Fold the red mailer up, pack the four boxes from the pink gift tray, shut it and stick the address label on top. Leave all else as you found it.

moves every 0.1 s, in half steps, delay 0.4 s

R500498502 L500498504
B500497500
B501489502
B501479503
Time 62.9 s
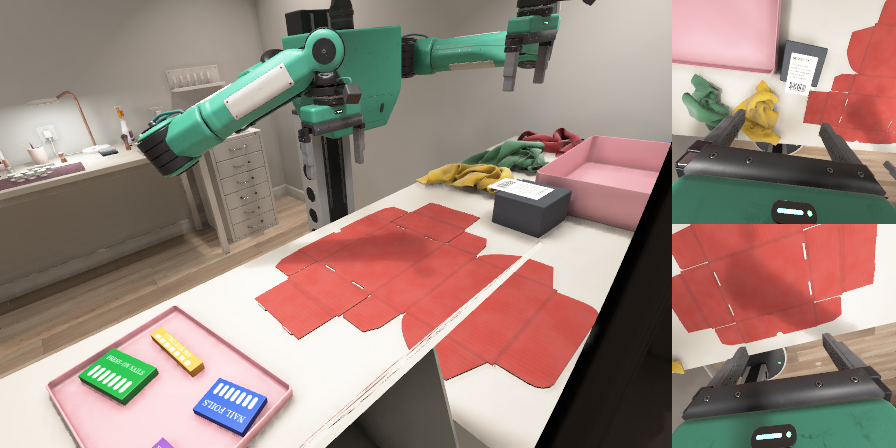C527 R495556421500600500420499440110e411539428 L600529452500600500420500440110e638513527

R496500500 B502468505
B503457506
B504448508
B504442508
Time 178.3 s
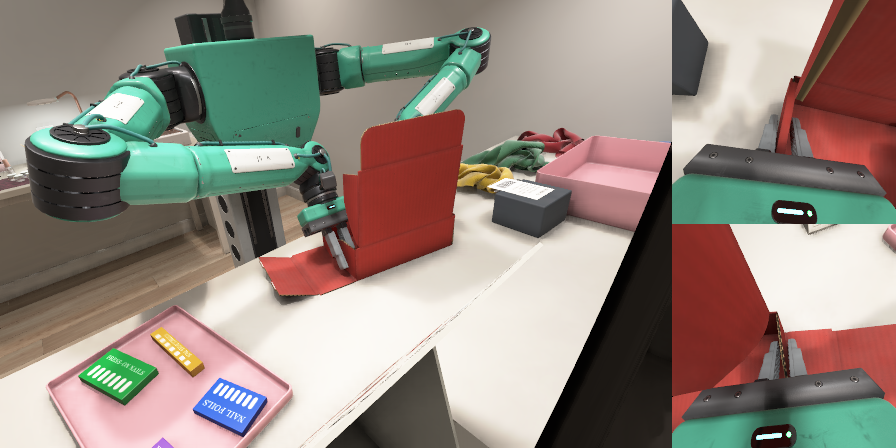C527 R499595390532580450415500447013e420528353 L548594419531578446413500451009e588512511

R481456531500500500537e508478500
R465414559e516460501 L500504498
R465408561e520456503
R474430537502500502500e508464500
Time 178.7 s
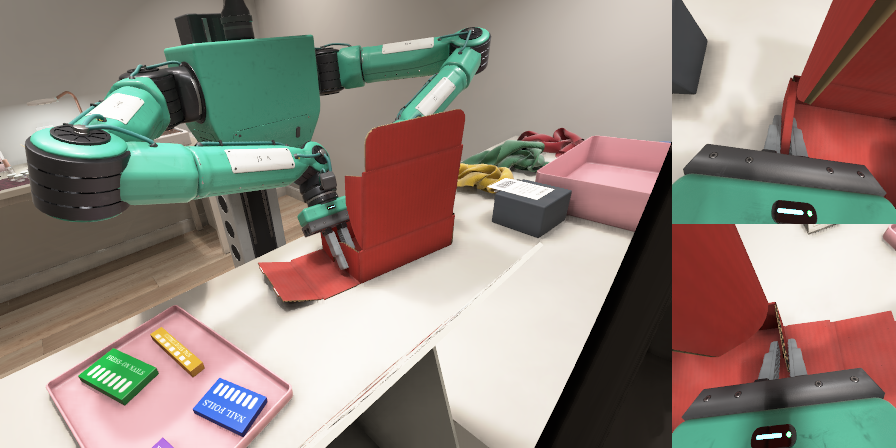C527 R499595390532580450415500447013e420528353 L549594419531578446413500451009e588512511

R476456505516494511500e462470490 L500504498496498498500
R471476477531488521500e413474482 L500506500498496498500e500510496
R458488450547482530500 L500506500498492498500
R451492434555478532500 L502506500496486498500
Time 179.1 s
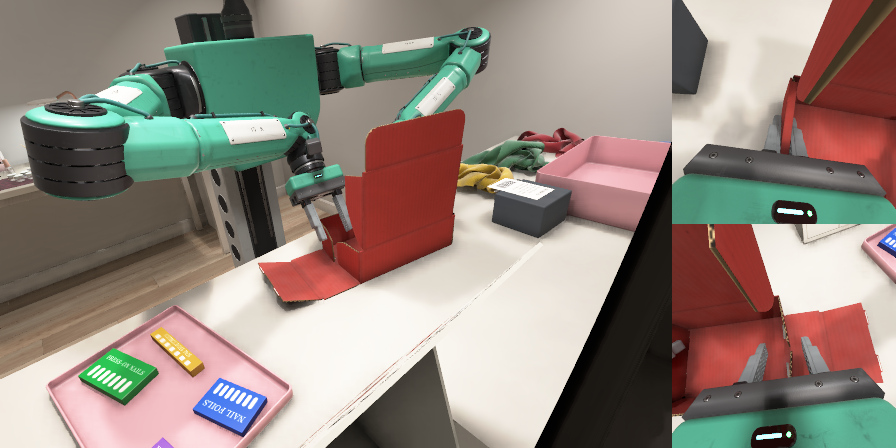C527 R492579400532581450415500447050e423519353 L549594419531578446413500450009e588512511

R451494428545482522500 L502506500498482498500
R455500426528488511500 L502506500498480498500
R457514424514494503500 L504506502498478498500
R461526424506498498500 L504506504498478498500e493508474
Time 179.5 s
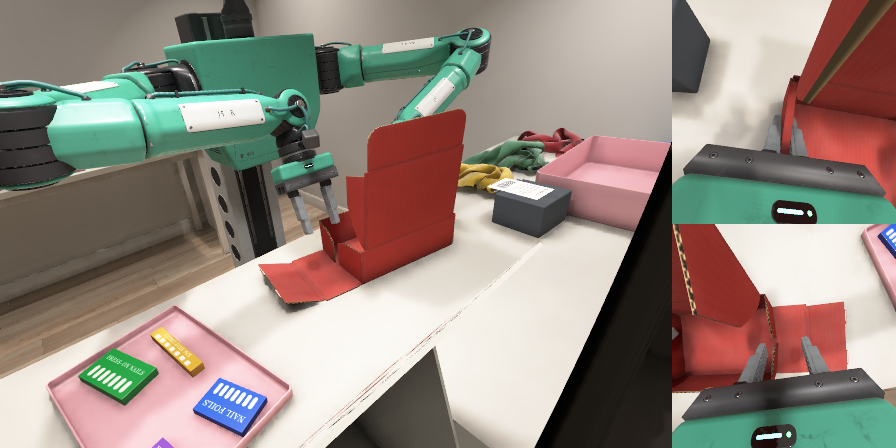C527 R485576392519596479422502437050e399515350 L549594419534578447415500447009e588513510

R471540441504500496500e442514509 L502506502498484498500
R480552459504500496500
R489574479502500494500
R496588496502498494500
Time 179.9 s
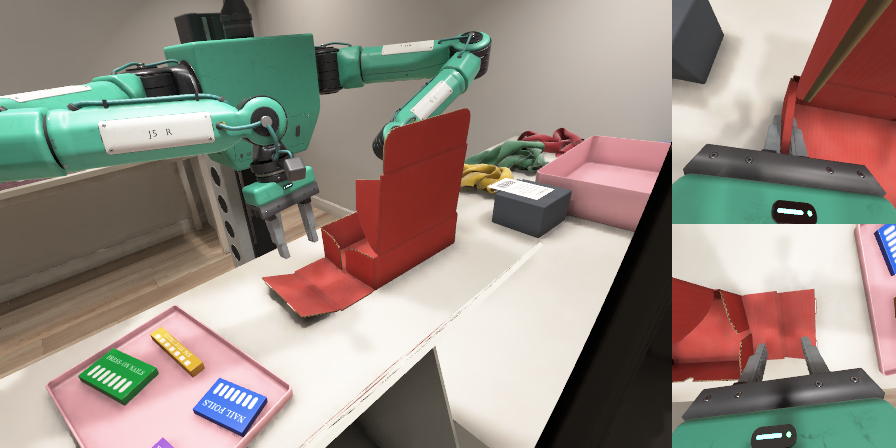C527 R476578376516599494426508433050e379518352 L549594419541577451423500436009e587515506

R506562508504498494500
R513520515506498492500
R517480519509498488500
R515462521511498486500
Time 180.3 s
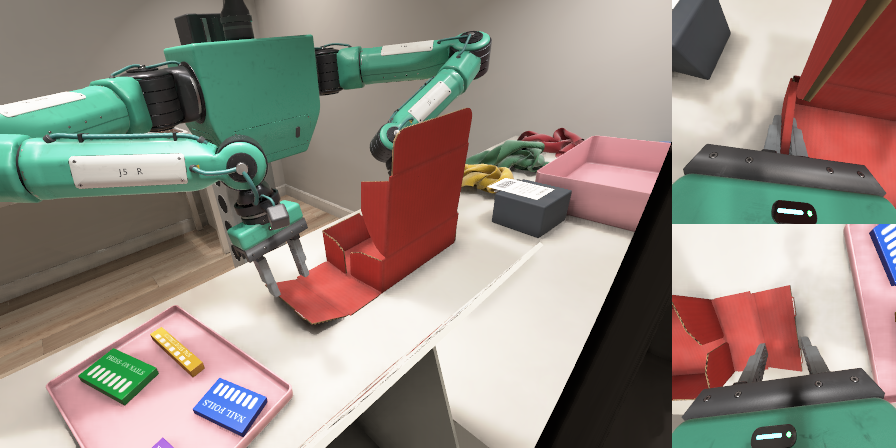C527 R473593370520598497427513433050e373523353 L549594419542577453425500433009e587515505

R513466529515498483500
R506480534517496481500
R500512536519496481500
R501534530517496481500
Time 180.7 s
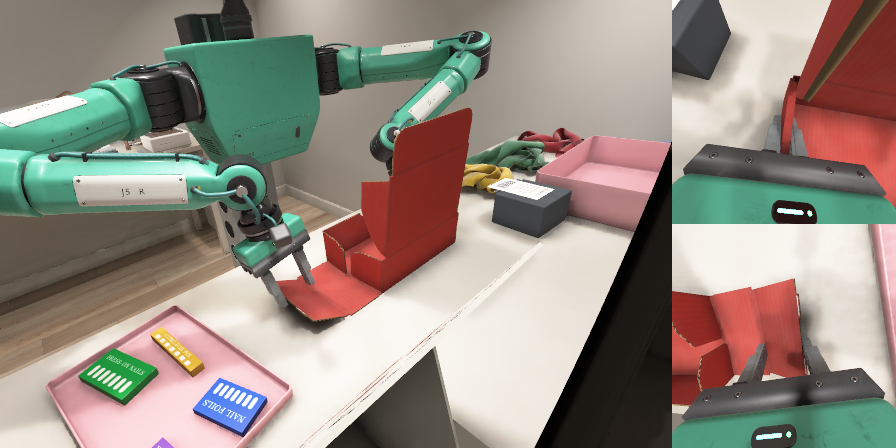C527 R476592373526596503429522433051e372525353 L549594419542577453425500434009e587515505

R501534522511498486500e486516507
R502514508504500494500e494504502
Re502496498
R500498502
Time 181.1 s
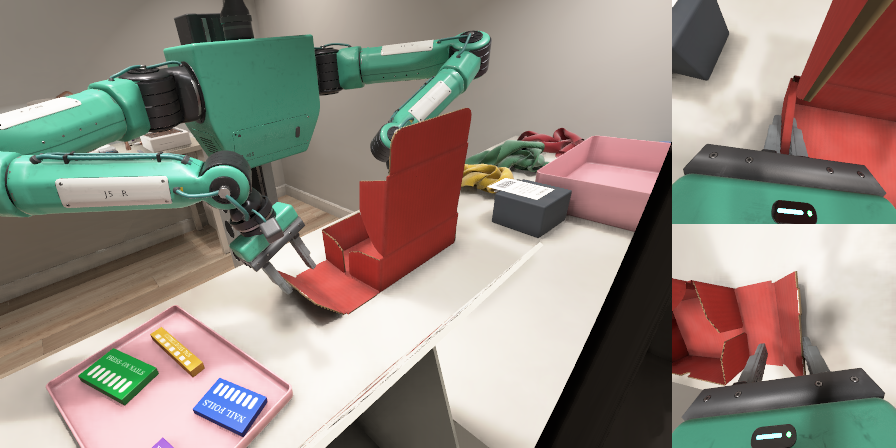C527 R477593379539591515434539435050e365528356 L549594420542577452425500434009e587515505

hold
hold
hold
hold
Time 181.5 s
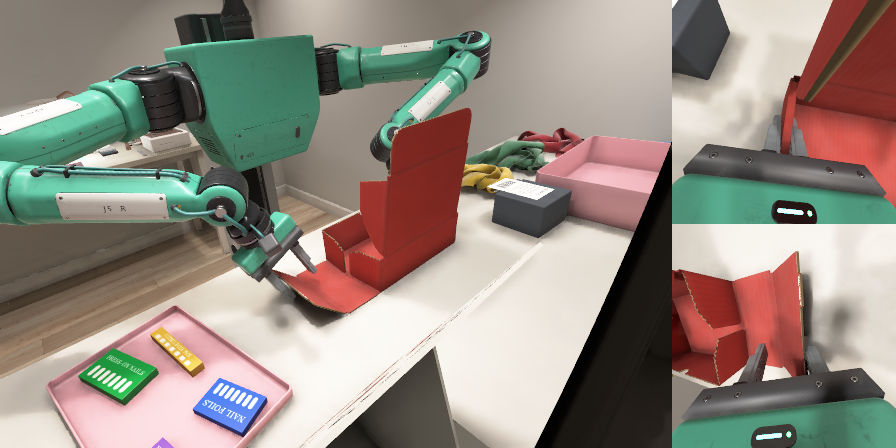C527 R477595380541590517436542436050e365528356 L549594420542577452425500434009e587515505

R498498502
hold
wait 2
R500500502500500500460
R500500502500500500460
